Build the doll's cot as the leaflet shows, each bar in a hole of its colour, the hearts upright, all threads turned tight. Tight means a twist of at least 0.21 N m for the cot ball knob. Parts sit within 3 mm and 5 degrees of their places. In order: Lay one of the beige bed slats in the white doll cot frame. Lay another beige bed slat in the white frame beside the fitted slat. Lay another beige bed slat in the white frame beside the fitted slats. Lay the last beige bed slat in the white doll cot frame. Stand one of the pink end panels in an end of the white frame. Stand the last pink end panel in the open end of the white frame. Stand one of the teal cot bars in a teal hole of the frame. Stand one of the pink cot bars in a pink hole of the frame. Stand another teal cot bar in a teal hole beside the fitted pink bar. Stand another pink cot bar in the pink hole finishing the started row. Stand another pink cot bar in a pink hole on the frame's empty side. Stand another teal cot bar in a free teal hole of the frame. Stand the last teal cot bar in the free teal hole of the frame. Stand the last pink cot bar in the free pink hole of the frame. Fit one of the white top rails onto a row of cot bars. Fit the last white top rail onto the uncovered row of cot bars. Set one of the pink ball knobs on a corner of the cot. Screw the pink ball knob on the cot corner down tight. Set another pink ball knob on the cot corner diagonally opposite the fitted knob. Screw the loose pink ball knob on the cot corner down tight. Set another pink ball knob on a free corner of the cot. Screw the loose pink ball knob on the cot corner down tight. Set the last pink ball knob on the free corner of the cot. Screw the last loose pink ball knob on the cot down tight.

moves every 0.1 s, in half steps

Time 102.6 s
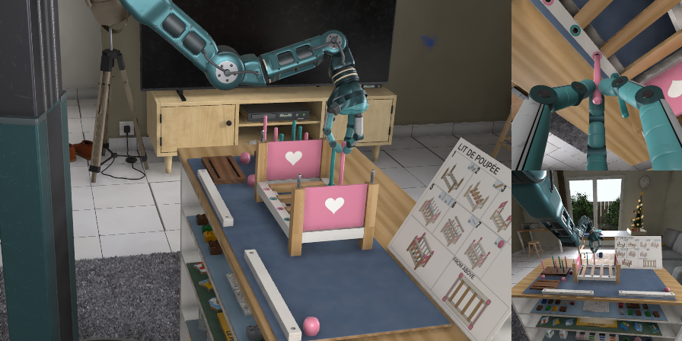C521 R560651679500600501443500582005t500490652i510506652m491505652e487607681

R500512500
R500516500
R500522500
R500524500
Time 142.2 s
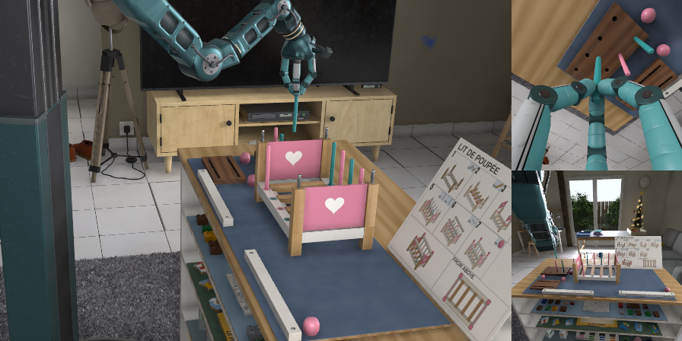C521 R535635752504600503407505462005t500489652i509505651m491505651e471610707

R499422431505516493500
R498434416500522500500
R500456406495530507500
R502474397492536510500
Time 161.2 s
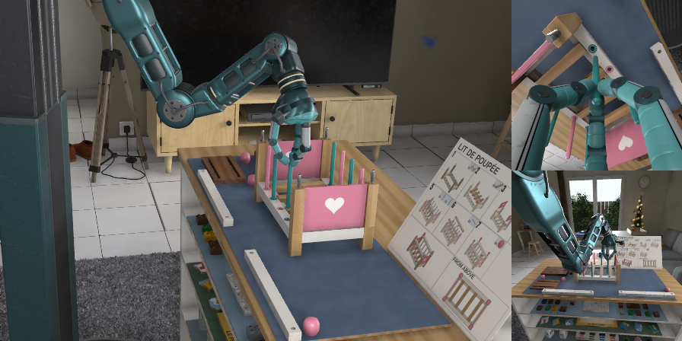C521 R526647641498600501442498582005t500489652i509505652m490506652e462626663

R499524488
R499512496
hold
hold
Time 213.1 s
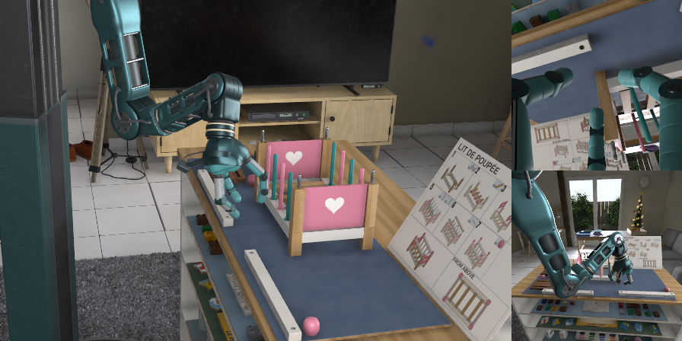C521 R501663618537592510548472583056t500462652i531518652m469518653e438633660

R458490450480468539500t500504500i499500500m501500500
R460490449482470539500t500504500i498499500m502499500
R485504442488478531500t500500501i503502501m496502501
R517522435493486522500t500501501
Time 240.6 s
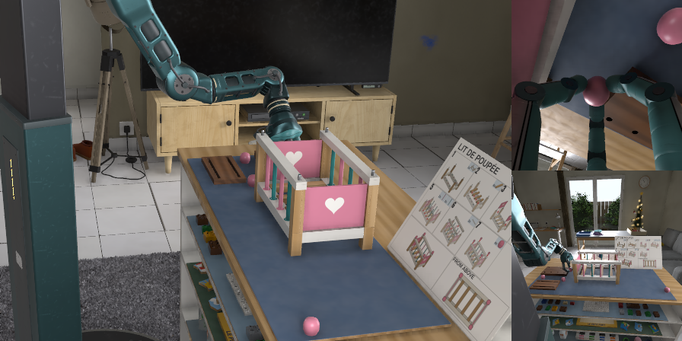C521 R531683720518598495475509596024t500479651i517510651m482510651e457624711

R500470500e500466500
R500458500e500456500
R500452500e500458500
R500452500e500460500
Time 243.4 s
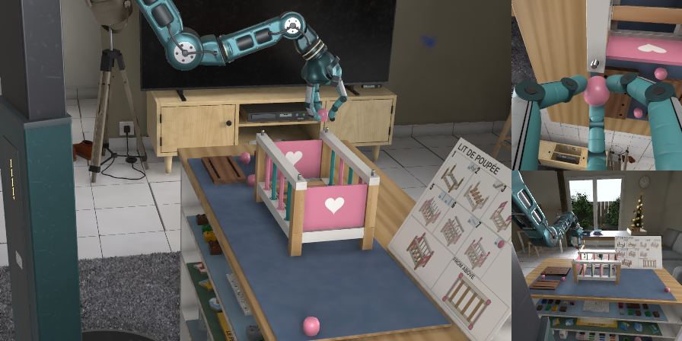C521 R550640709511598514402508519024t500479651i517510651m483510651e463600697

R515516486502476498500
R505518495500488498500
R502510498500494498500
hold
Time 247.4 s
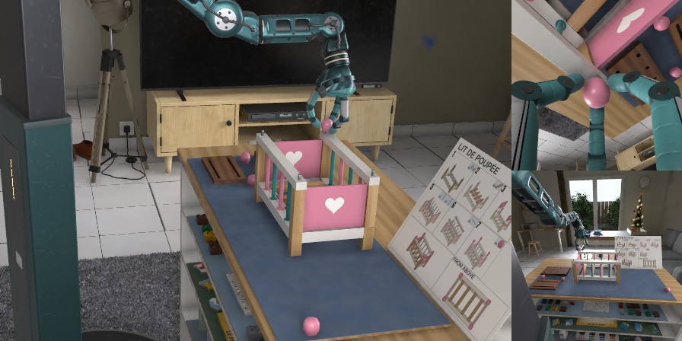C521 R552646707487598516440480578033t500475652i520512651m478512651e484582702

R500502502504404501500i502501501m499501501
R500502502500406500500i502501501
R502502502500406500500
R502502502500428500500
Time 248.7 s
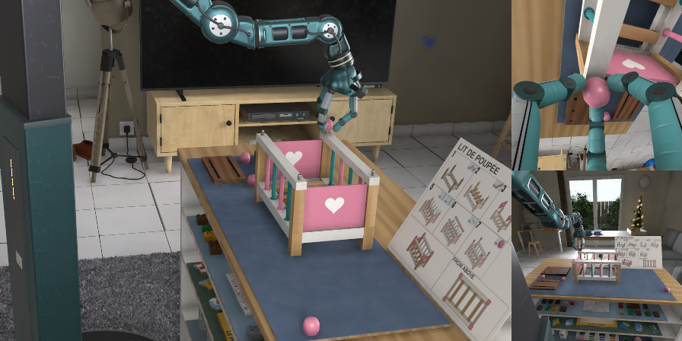C521 R552646708478598501403478504027t500477652i518511652m481511652e482584700

Rt500508497i490494495m511494495
Rt500510496i488493494m513493494
Rt500510496m512493494
R500502500500518500500
R500502500500550500500i490494495
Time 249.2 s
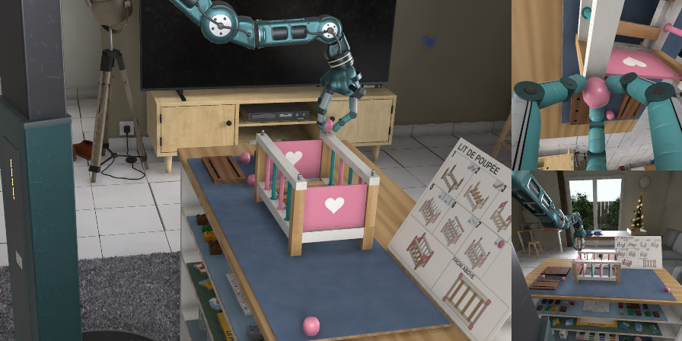C521 R552646708478598503403478514025t500478652i517510651m482510652e482584700

R500502500500580500500
R500502498500602500500
R500500498500612500500
R498502498500616500500
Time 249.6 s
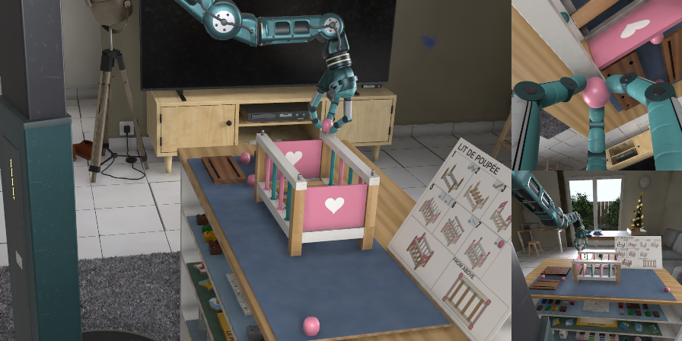C521 R552646708487598518440478577025t500478652i517510651m482510652e484582701

R498502498500616500500
R498500500500616502500
R498502500500616502500
R498502500500616500500
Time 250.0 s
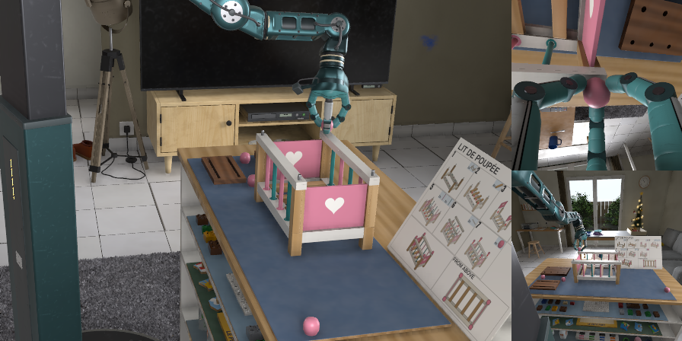C521 R552646708505597522521478595025t500478652i517510651m482510652e488577702

R497500503500616500500
R498500502500616500500
R498502502500616502500
R498502502500616502500
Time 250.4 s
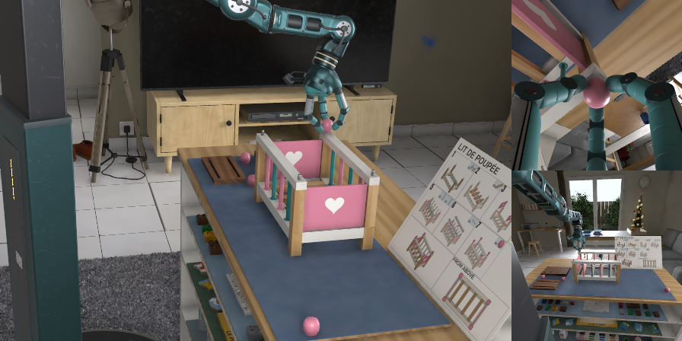C521 R552646708520598510587478545025t500479652i517510651m482510652e492570702

R498502502500616500500
R501502504500616500500
R501502504502616500500
R500502502502616500500
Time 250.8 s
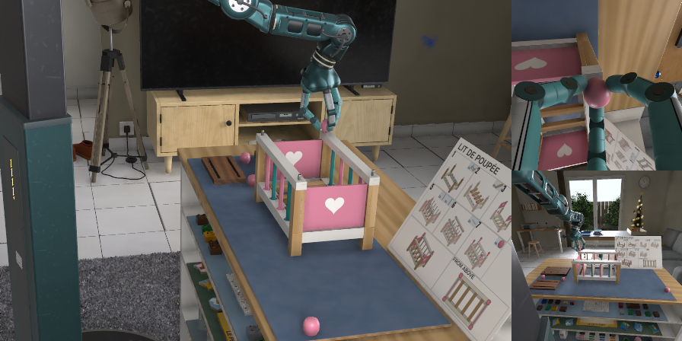C521 R552646708521598494594478473025t500479652i518510651m482510652e493570700

R502502502500616500500
R503502503500616500500
R502502502500616498500
R504502501500616498500
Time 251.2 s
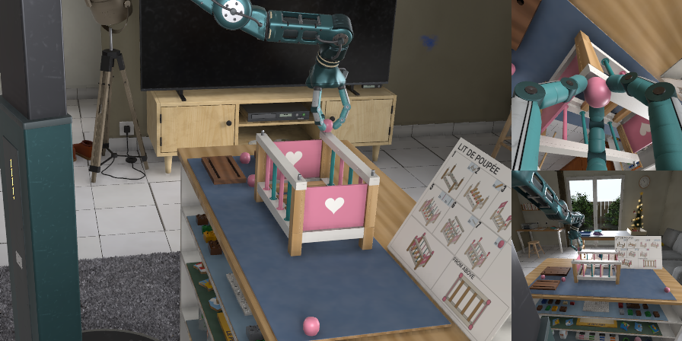C521 R552646708508598480540478411025t500479652i518510651m482510652e490575698

R504502501500616498500
R504502499500616498500
R504502499500618498500
R503502497499618496500
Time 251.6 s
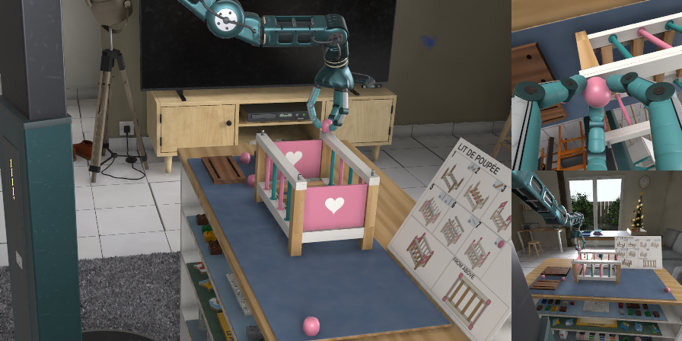C521 R553647708487597482448478417025t500479652i518510651m482510652e486580698

R502502498499616496500
R502502498498616498500
R502502498498590498500
R502502500498544498500
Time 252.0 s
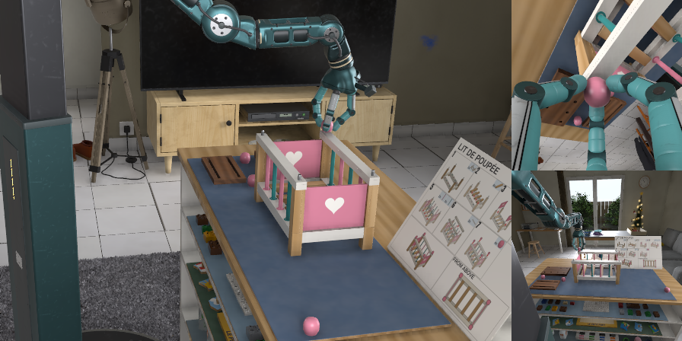C521 R553647708478597495407478472025t500479652i518510651m483510651e483584699

hold
hold
R500502500498496498500t500507497i492495496m508495496
R500500500498484498500t500502499i497498499m503498499
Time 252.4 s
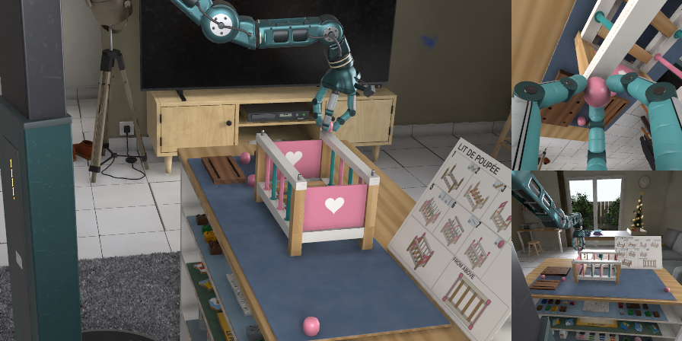C521 R553647708479598494407478472025t500478652i518510651m482510652e483584699

R498500502500446498500t500499500i501500500m499500500
R498502502500408500500t500499500m499501500
R498502502500390500500t500499500i501501500m498501500
R500502502500388500500t500498500i501501500m498501500
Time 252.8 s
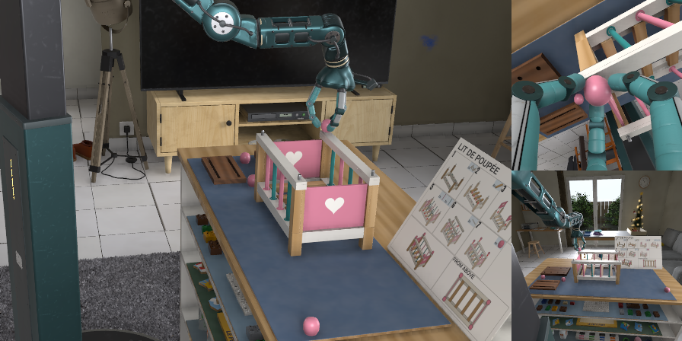C521 R552646708487598482445478420030t500476652i521512652m481511652e484583698

R498502500500388500500
R498502500500386500500t500499500i500500499
R500502500502388500500
R500502500502388500500
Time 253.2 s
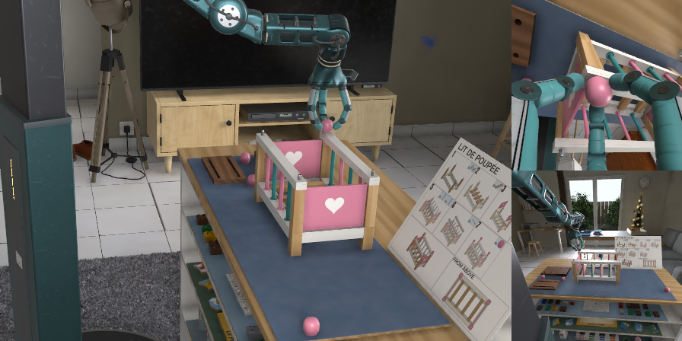C521 R552646708505598479524478405032t500475652i521512651m480512652e488578698

R500502498500388500500
R500502498500388500500i501501500m498501500
R500502498500386500500t500499500i501501501
R500502498500386500500
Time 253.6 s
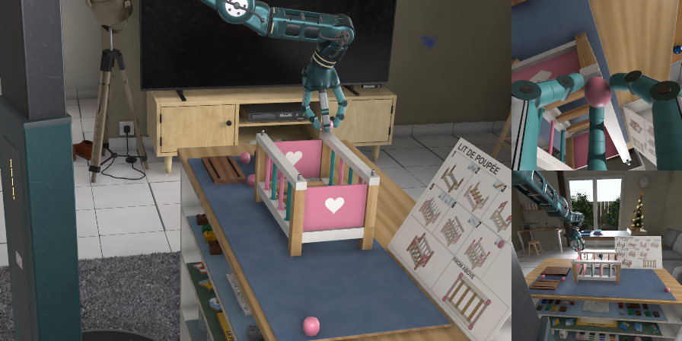C521 R552646708520597490587478455034t500474652i522513652m478512652e492572699

R500500498500388500500i501501501m498501501
R502502500500388500500
R502502500500388500500
R502502500498388500500
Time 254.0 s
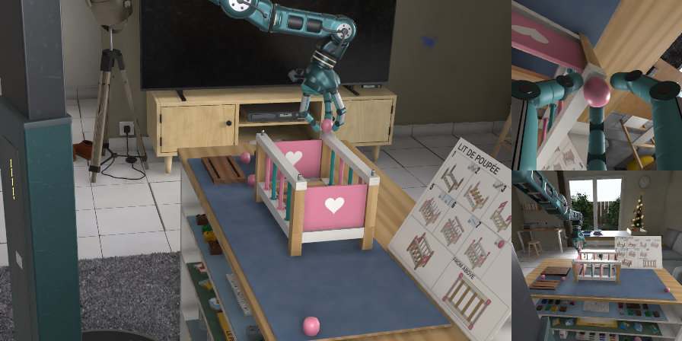C521 R552646708521597508591478535036t500474652i523513652m477513653e493569701

R502502500498388500500
R504502499500386500500t500499500
R504504499500388500500
R504504499500388500500
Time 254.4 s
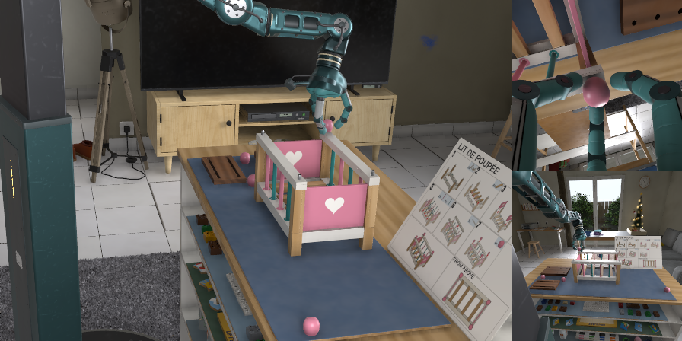C521 R552646708507597521534478591036t500473652i523513652m477513653e490573702

R504502501500388500500
R502502502500388498500
R502504502500386498500
R502504502500388500500
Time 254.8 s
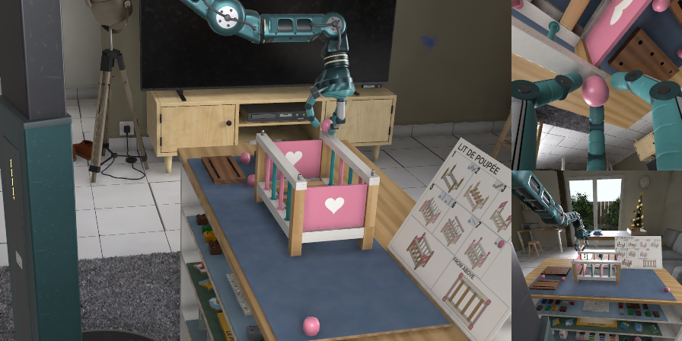C521 R552646708489597520454478586036t500473652i523513652m477513653e486580702

R502502502500388500500
R502502502500388498500
R502502502500388498500
R500502502500396500500
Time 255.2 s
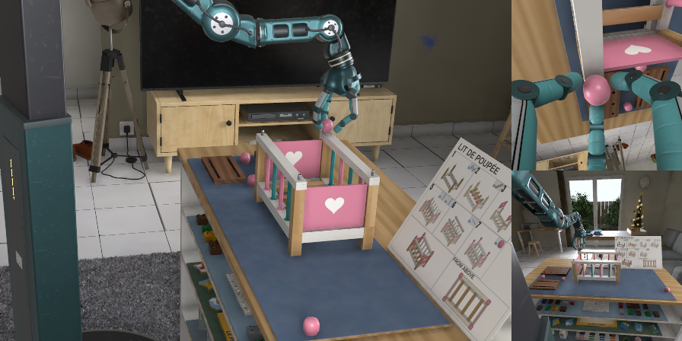C521 R553646708479598507408478532037t500473652i523513652m477513653e483583701

R500502500500434500500
R502502500500476498500
hold
hold
Rt500502500i498499500m503498500
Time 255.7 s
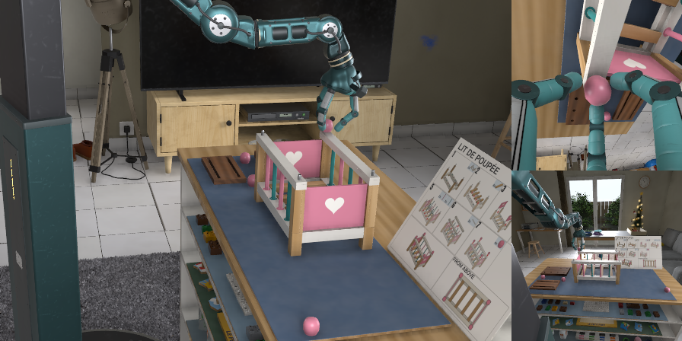C521 R553646708479598501402479504037t500473652i523513652m477513653e482584700

Rt500504500i496498500m505497500
hold
Rt500504501i496498500m504498500
Rt500504501i499500500
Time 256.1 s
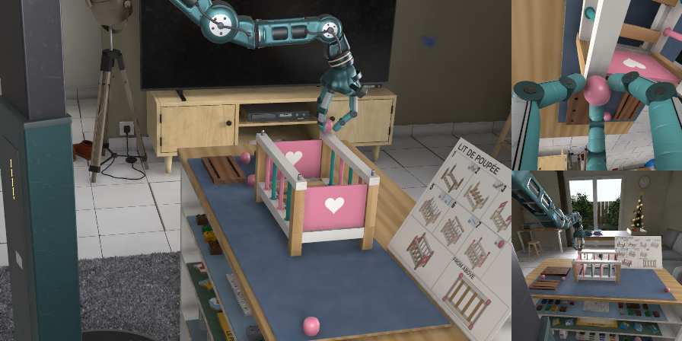C521 R553646708479598501402479504028t500477653i520511653m481511653e482584700

Rt500501500i497498499m503498499
Rt500505497i492495496m508495496
Rt500509495i486492493m513492493
R500504500500506500500t500510495i486492493m514492493
R500502498500534500500t500506498i490495496m509495496
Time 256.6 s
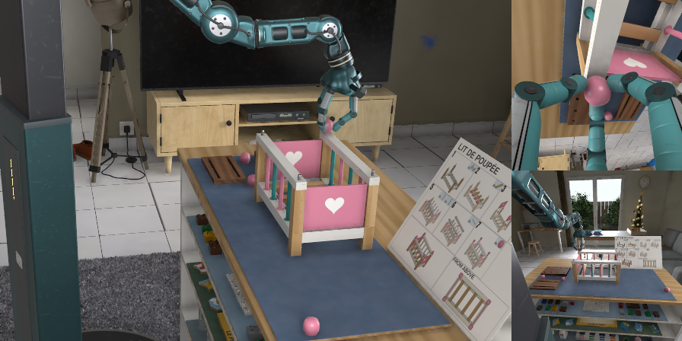C521 R553646708479598501403479506025t500479652i519511652m483510652e482584700

R499502496500564502500t500505498
R499502496500590502500
R497502497500608500500
R498502498500616500500t500507497m510494495
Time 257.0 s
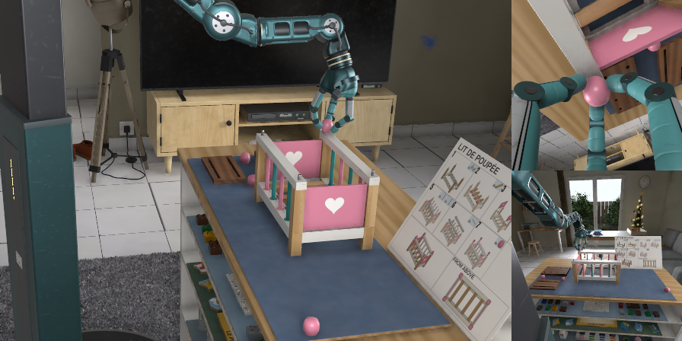C521 R553646708485598516432478570025t500478652i518510652m483510653e484583701

R498502498500616500500t500508497i490494495m512493494
R496502499498616500500t500509496i488493494m513492493
R496502501498618502500
R496502501500616502500t500509496
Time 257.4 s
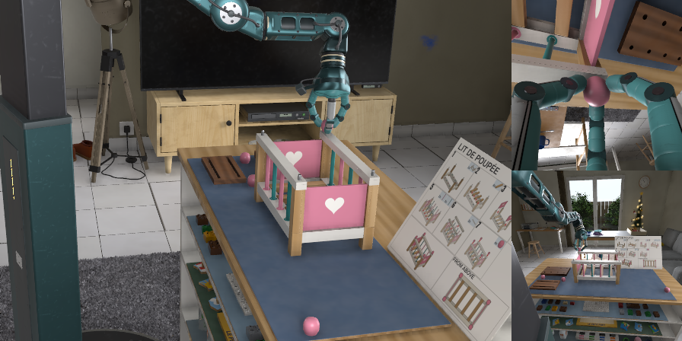C521 R552646708502598522511478597025t500478652i518510652m483510652e488577703

R496502501500616500500
R497502503500616500500
R497502503500616500500
R498502502500616502500
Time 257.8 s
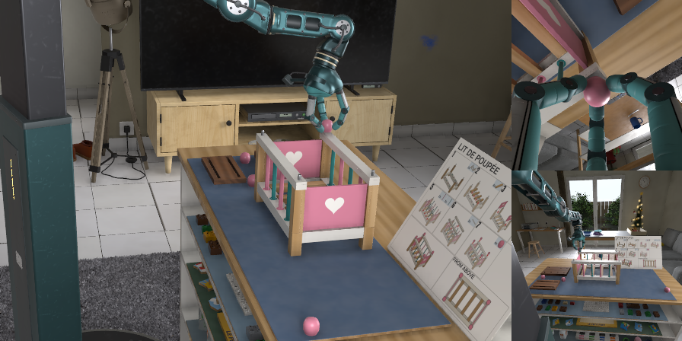C521 R552646708519598512581478554025t500479651i518510652m483510652e492571702

R499502504502616502500
R499502504502616500500
R501502504500614500500
R501502504500614500500
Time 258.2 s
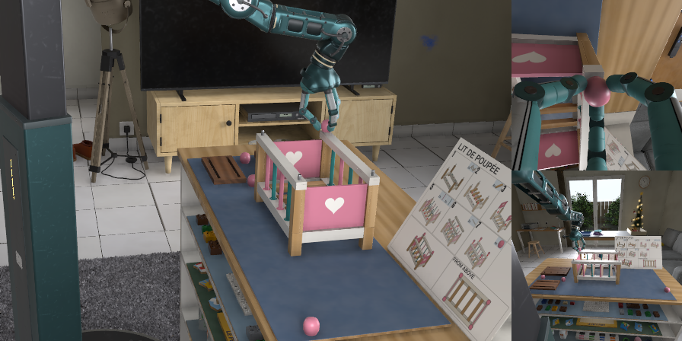C521 R552646708522598496596478483025t500479651i518510652m483510652e493569700

R503502503500616500500
R503502503502618500500
R505502503502618498500
R504502501500616498500
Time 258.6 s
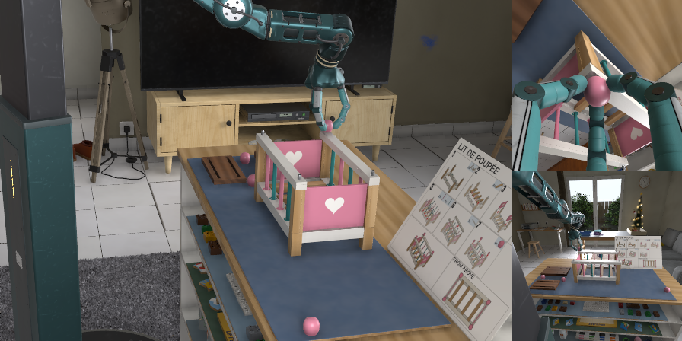C521 R552646708510598481549478416025t500479651i518510652m483510652e490575698

R504502501500616498500
R504502501500616498500
R504502499500618498500
R504502499500618498500
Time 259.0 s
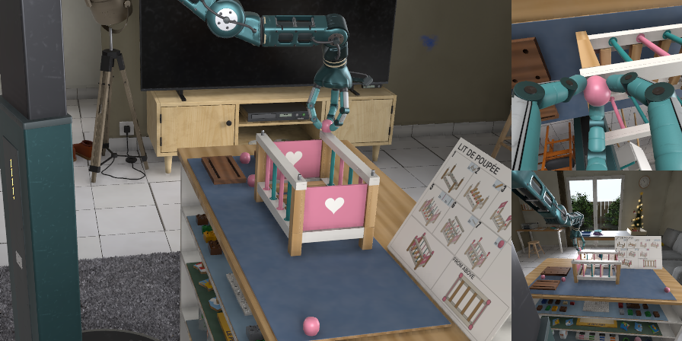C521 R552646708491597479467478408025t500479651i518510652m483510652e486580698

R503502497499616496500
R503502497497616497500
R503502497498608498500
R503502497500568498500
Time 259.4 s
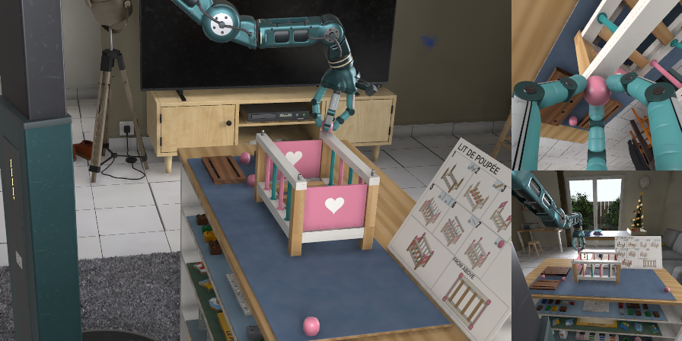C521 R553647708478597494407477469025t500479651i518510652m483510652e483583699

R502502500
R502502500498504498500
hold
R502502500498500498500
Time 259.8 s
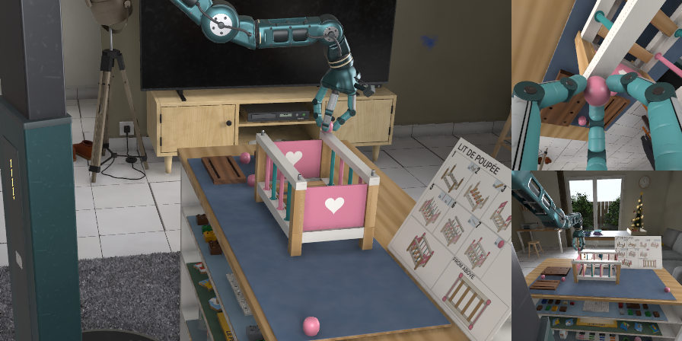C521 R553647708479598495406478474025t500479651i518510652m483510652e483584699

hold
hold
hold
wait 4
R502502500500496500500t500504498i494497497m507496496
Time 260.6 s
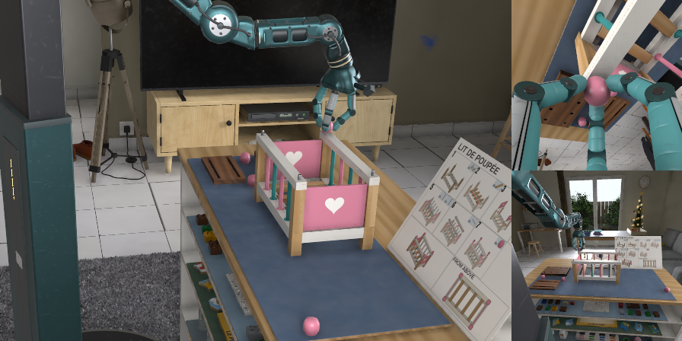C521 R553647708479598494406478474025t500479651i518510652m483510652e483584699

R502502500500484500500t500499500i499500500m501500500
R502502500500446500500i501500500m499500500
R500502502500410500500t500499500i501501500m499501500
R500502502500392500500t500498500i502501500m499501500
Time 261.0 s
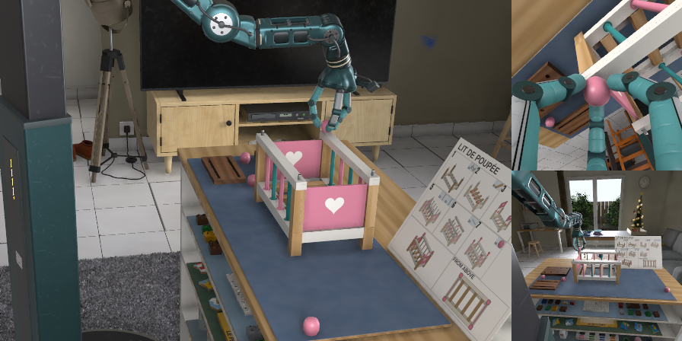C521 R553646708484598485428478434029t500477652i520511652m481511653e483583699

R498502502500386500500t500497500i502501500m499501500
R498502500500386500500t500498500
R498502500500388500500t500501500
R500502500500388502500t500501500i501501500m497502499
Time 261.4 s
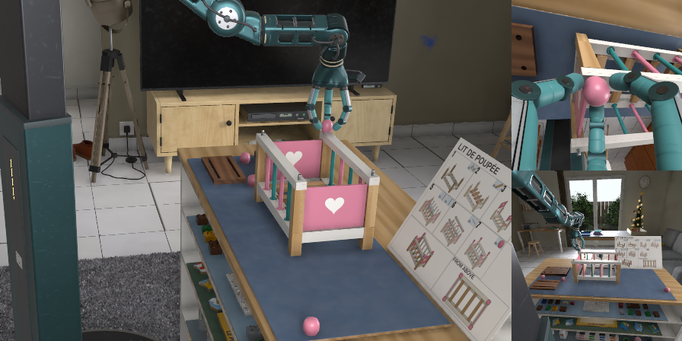C521 R552646708501597478503478403032t500475652i521512652m480512653e486580698

R498502498500388502500t500499501m497502500
R500502498500388500500i501501500
R500502498500386500500
R500502498500386500500t500499500
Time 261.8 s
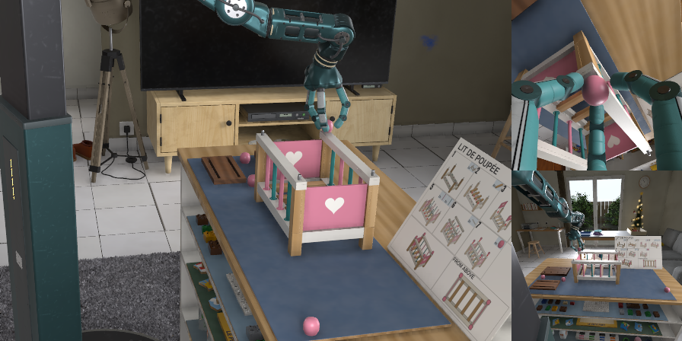C521 R552646707517597486575478438036t500474653i523513652m477513653e491573699

R500502498500388502500
R500502500500388502500
R502500500500388500500
R502502500500388500500
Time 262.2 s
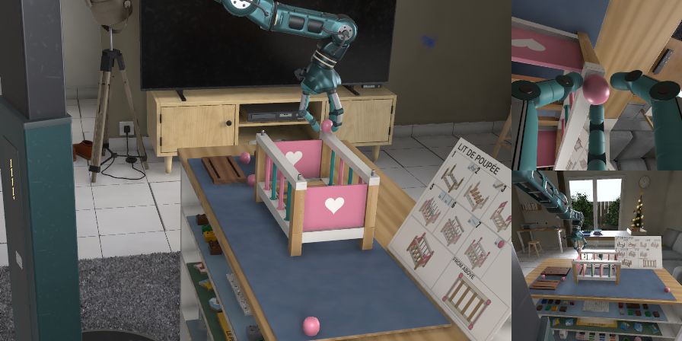C521 R552646707522598504596478515036t500473652i523513652m477513653e494568700

R502504500500388500500
R504502499500388500500
R502502500500388500500
R502502500498388500500
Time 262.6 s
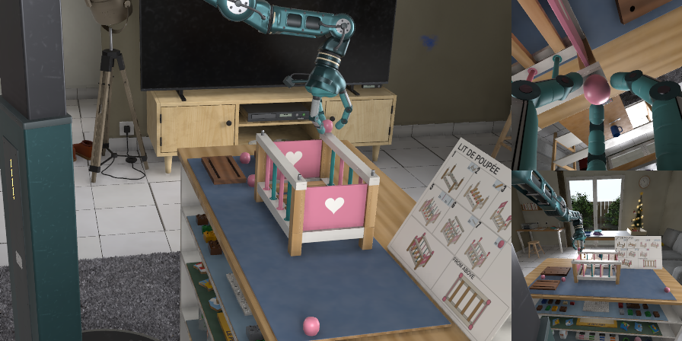C521 R552646707512597519553478582036t500473652i523513652m477513653e492571702

R504504499498386500500
R504504501500388500500
R502504502500388500500
R502502502500388498500
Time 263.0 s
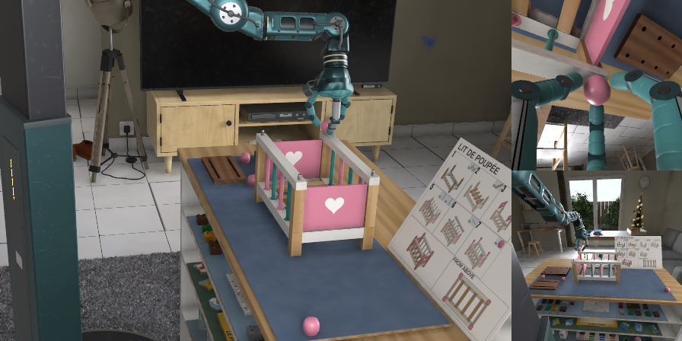C521 R553646707494598521473478594036t500473652i523513652m477513653e488577702

R502502502500388500500
R502504502500388500500
R502502502500388500500
R500502502500386500500
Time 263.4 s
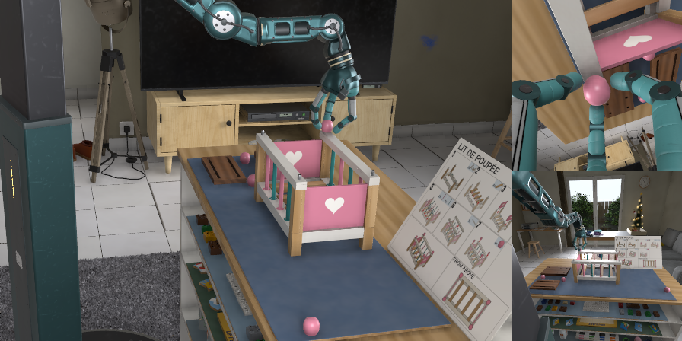C521 R553646708480597509412478542036t500473652i523513652m477513653e484582701

R502502502502394498500
R502504500502434498500
hold
hold
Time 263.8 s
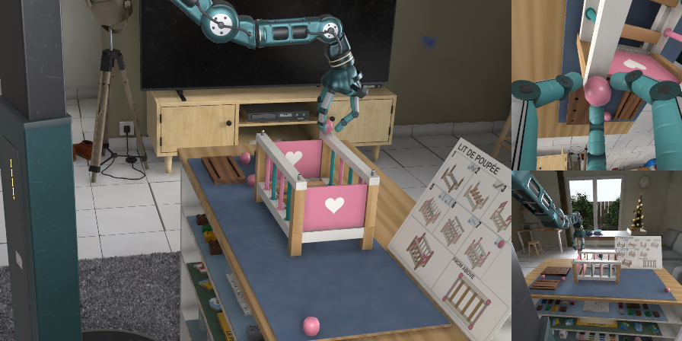C521 R553646708479598501402479504036t500473652i523513652m477513653e483584700

R500502500
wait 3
R498502500
hold
hold
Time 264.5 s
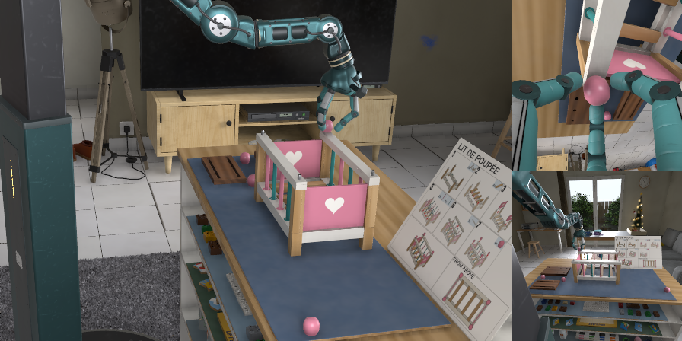C521 R553646708479598501402479505036t500473652i523513652m477513653e482584700

hold
Rt500505500i496498500m505497500
hold
Rt500505500i496498500m505497500
Rt500501499m502499499
Rt500505498i494496497m507496497
Rt500509496i489494494m511493494
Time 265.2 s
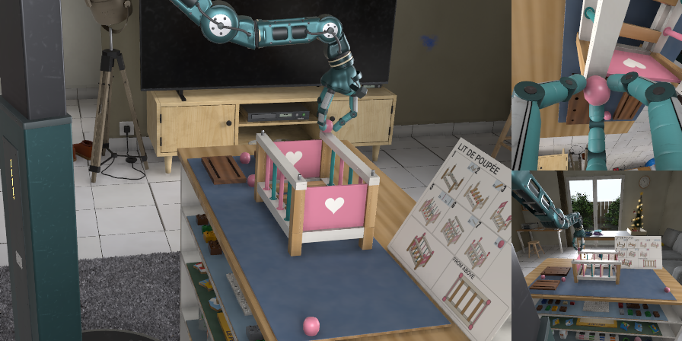C521 R553646708478598501402478505026t500478652i519511652m482511652e482584700

Rt500510496i487493493m513492493
hold
R500502500500516500500
R500502498500548500500
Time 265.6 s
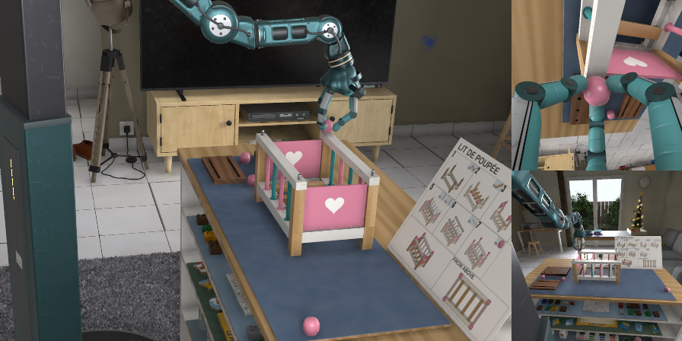C521 R553646708479598504403479514025t500479652i518510651m482510652e482584700

R500502498500580502500
R498502498500602502500
R498502498498612500500
R498502498498616500500
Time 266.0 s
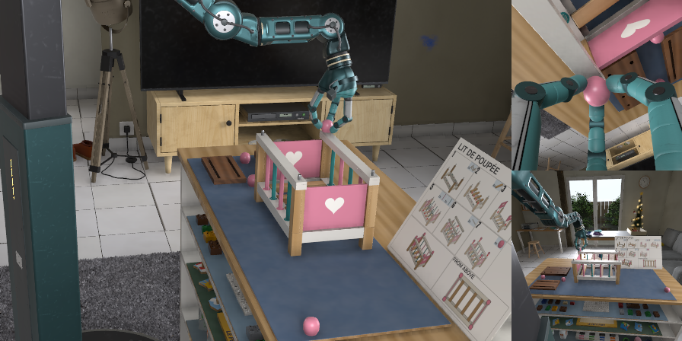C521 R553646707487598517440478577025t500479652i518510651m482510652e484582701

R496502499500616500500
R496502501500616500500
R496502501500616502500
R496502501500616502500
